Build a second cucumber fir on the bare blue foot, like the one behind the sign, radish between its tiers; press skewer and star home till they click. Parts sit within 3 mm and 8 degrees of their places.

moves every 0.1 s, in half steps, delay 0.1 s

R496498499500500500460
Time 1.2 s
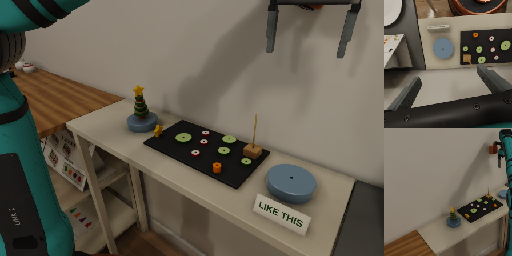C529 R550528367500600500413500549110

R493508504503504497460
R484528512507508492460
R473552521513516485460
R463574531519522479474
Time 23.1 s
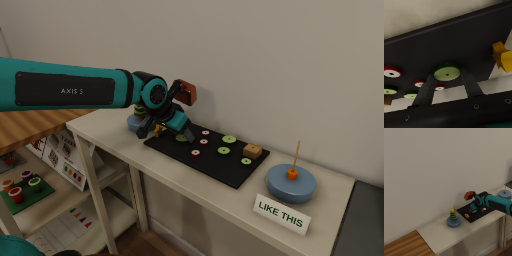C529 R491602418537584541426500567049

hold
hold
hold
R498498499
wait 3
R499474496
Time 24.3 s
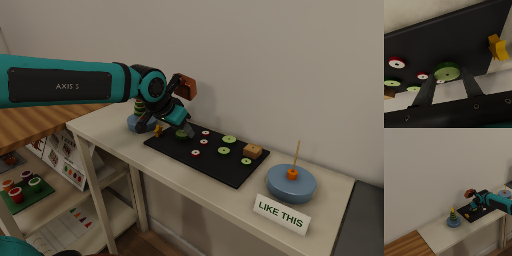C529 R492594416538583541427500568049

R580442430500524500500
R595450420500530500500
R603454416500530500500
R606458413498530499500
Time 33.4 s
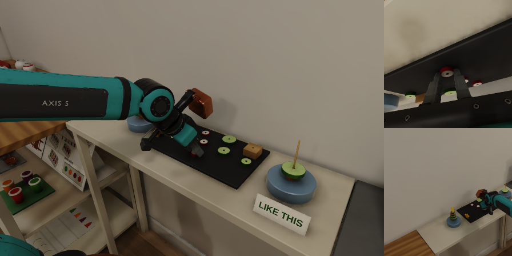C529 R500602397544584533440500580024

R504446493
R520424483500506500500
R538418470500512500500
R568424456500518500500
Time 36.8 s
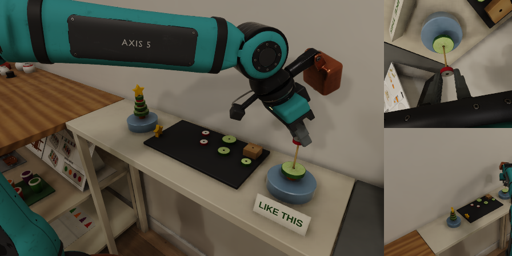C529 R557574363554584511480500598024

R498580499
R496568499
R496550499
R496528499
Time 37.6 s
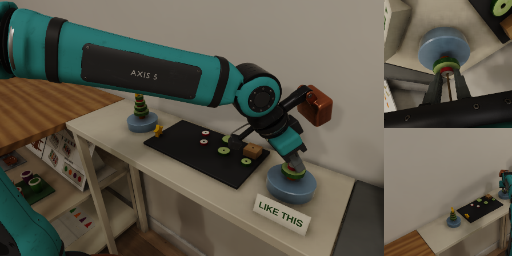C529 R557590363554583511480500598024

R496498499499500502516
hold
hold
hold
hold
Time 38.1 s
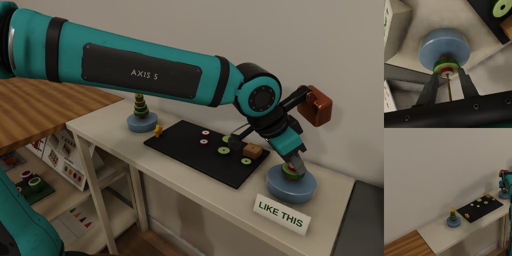C529 R556590363553584511480500598040

hold
R476486497501500498500
R450478499501498498521
R426472517504492495500
R418476544505484491500
R423486581506476487500
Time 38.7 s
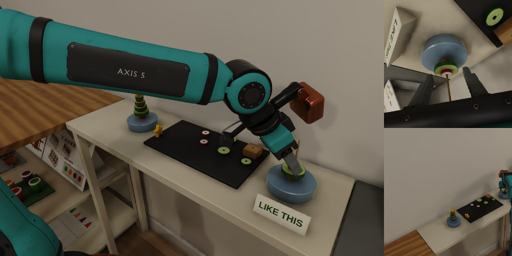C529 R549587364554583513478499597061

R431496609507470485500
R439502626507468483500
R441504631510466482500
R441504631510464482500
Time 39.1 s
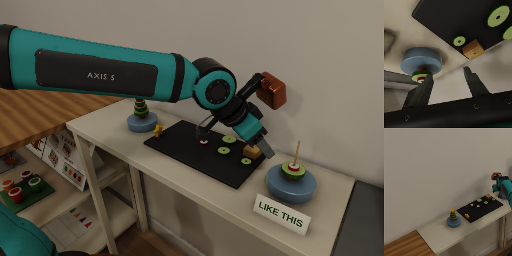C529 R538586382559577524463499593061

R443506627510464482500
R447510613509470484500
R452518596508478488500
R460526578506486494500
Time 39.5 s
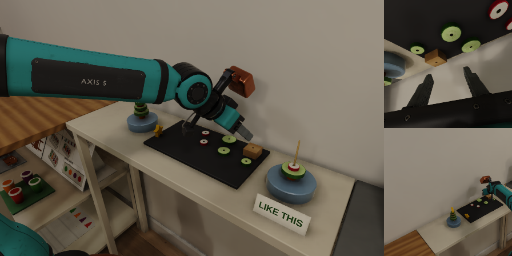C529 R529588402560570538446500584061

R467528559
R478522537
hold
hold
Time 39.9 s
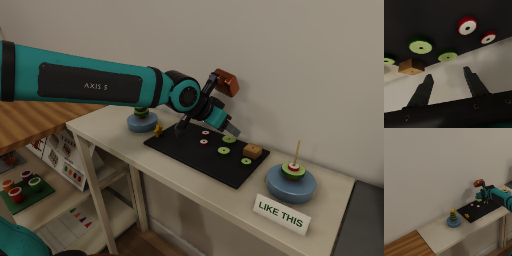C529 R524592411560568542443500582061

R496498501500498500500
hold
R498498499
hold
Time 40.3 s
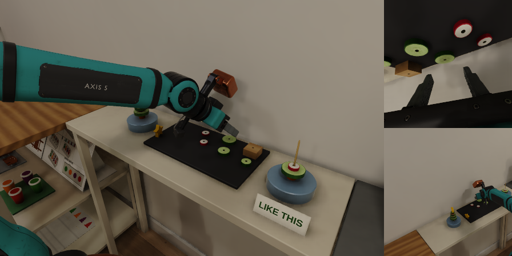C529 R524592412560568542442500582061

R502506501
R509520505
R513532506
R513536506
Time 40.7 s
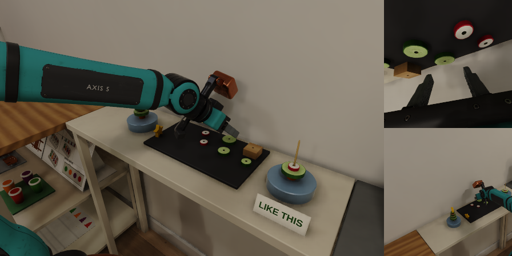C529 R525595412559568542442500581061

R509536505
R506532502
R504524501
hold
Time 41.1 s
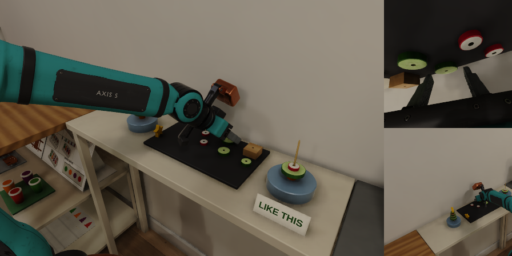C529 R526601413559568542442500581061

hold
hold
R498498499500500500460
R498498499500500500460
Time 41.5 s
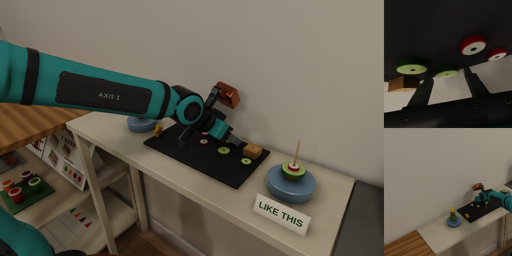C529 R527601413559568542442500581060

R498498499500500500460
R499498498500500500460
R499498498500500500490
R499498498500500500490
R498498499500500500490
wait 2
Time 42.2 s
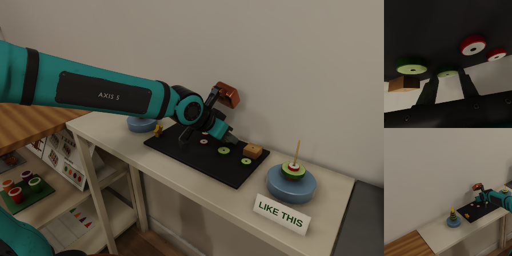C529 R526601413559568542442500581039

hold
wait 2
R499472496
R502444488500502500500
R511418470502508501500
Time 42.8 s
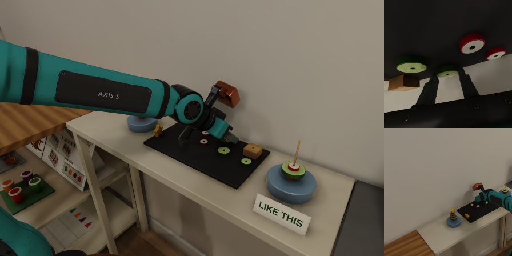C529 R526598413559568542442500582039

R524412449500514500500
R542416423500520500500
R559424403501524498500
R567430389501528498500
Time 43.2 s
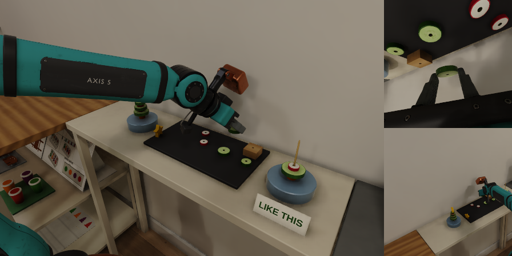C529 R532585403563568537450499587039

R572434382498530499500
R572434380498530499500
R572436380498530499500
R568440387498532499500
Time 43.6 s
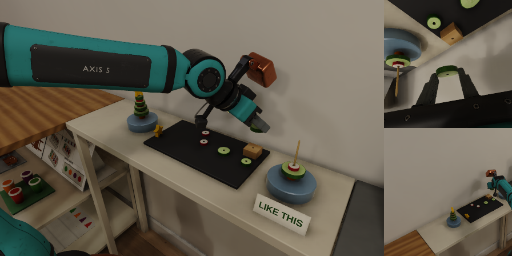C529 R544574384568569527464499593039

R561446395498532499500
R550460413498526499500
R540474431
R531490445
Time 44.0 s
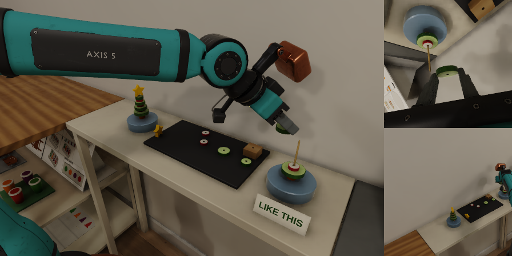C529 R553567369571569516478499598039

R526504456500504500500
R516506469
hold
hold
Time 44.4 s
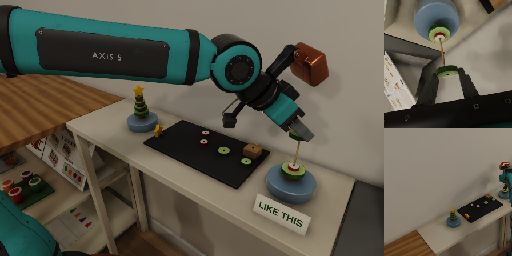C529 R556568363571569515480499598039

R499498498
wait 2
R501504498
R501512498
R499518498
R498524499
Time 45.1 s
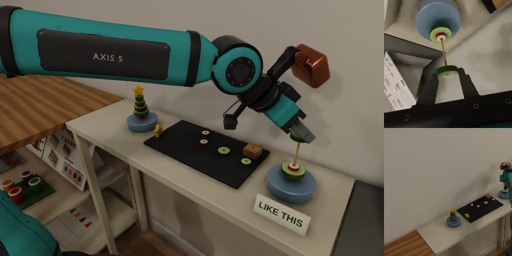C529 R557569363571569515480499598039

R498536499
R498552499
R498566499
R498574499
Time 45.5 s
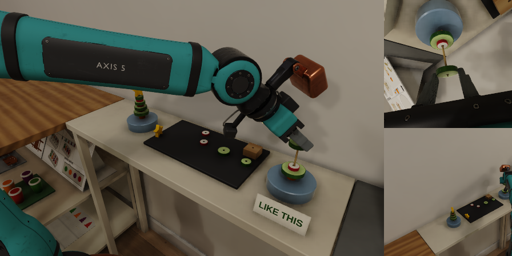C529 R557576363571569515480499598039

R498562499
R498548499
hold
R499512498
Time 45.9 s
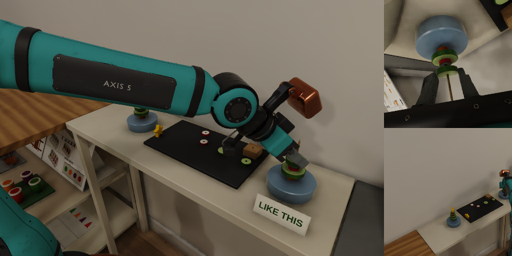C529 R557586363571569515480499598039

hold
hold
hold
R498498499500500500520
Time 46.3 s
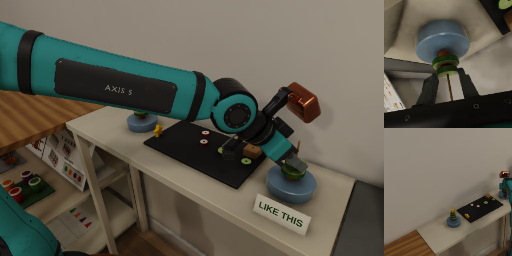C529 R557587363571569515480499598039

hold
hold
hold
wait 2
R476488495
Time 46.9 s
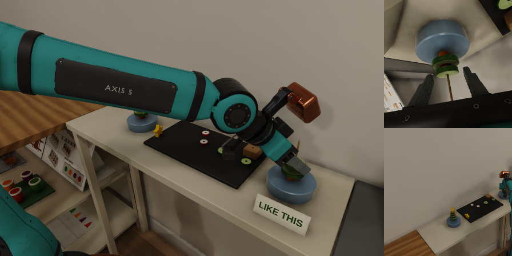C529 R557587363571569515480499598059

R451480496500498500482
R422476510498492501500
R405478532496486505500
R402490562495478509500
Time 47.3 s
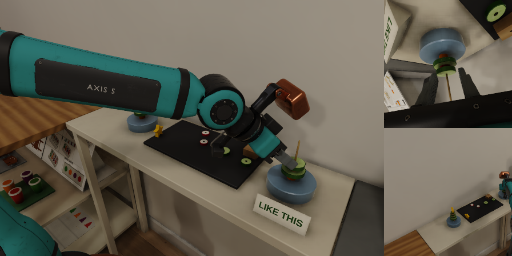C529 R547584364570569517477500597041

R403500585495472511500
R405508599494468513500
R405510605493466515500
R407512607495464515500
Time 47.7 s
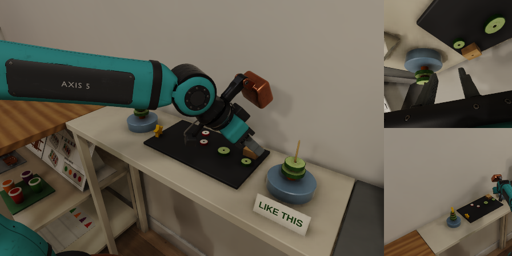C529 R531585379562574524461502592041

R406512609495464515500
R409512606495464515500
R413512599495464515500
R423516587496470513500
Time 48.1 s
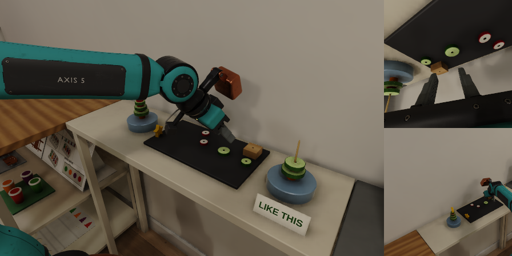C529 R516587397550580533444502583041

R431522575497478510500
R442528560
R454530547501492502500
R470522529501496502500
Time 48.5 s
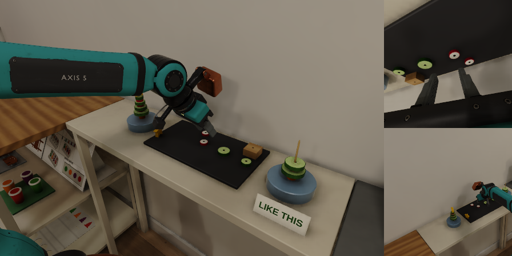C529 R506591408544582536436501577041

hold
hold
hold
hold
hold
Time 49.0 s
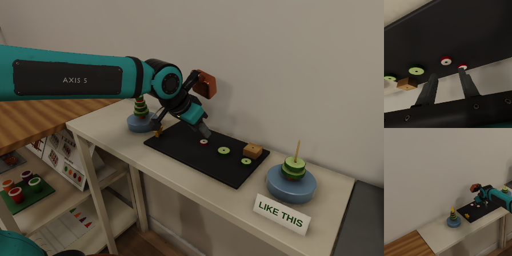C529 R505593410543583536435500576041

hold
hold
R501498498
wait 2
R505512504
R510526507
R512536510
R510536507
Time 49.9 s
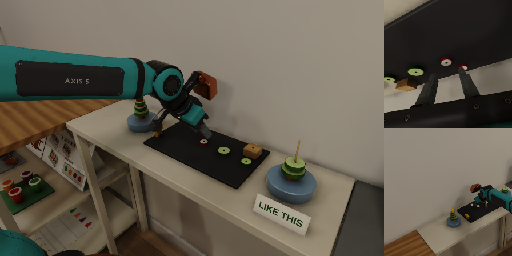C529 R506596410543583536435500576041

R507532504
R504528501
R502518501
R500508500
